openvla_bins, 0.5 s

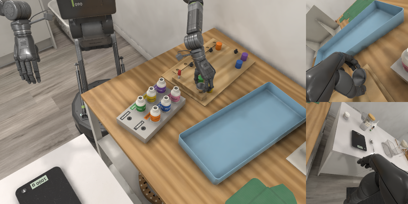R -449 -126 1098, -1 64 77, 22 75 -62, 96, tips 15 -12 123, 21 106 124, 4 106 125, -13 107 122, -28 104 102. L 234 -78 1362, -1 64 77, -60 -62 51, 47, tips 15 -15 125, 24 -77 125, 7 -77 125, -10 -41 66, -22 -40 59. Base. Camera 1081, 0 -64 -77

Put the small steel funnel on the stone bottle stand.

128 128 128 128 128 128 255 128 128 128 128 128 128 128 128 128 128 128 128 128 128 128 128 128 128 128 128 128 77 129 126 128 128 129 128 128 128 128 128 128 126 129 128 127 128 128 128
